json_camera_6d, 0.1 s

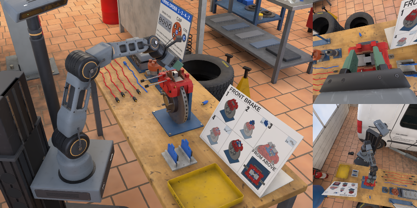R 95 -189 1454, 68 37 64, 41 54 -74, 42. Base. Camera 1034, -1 -81 -58
{"arm": {"position": [0.095, -0.189, 1.454], "rotation": [0.613, -0.761, -0.214, 0.407, 0.535, -0.740], "gripper": 0.042}, "base": [0.000, 0.000, 0.000]}

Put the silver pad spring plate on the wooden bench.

{"arm": {"position": [0.095, -0.186, 1.456], "rotation": [0.612, -0.761, -0.214, 0.407, 0.535, -0.740], "gripper": 0.042}, "base": [0.000, 0.000, 0.001]}
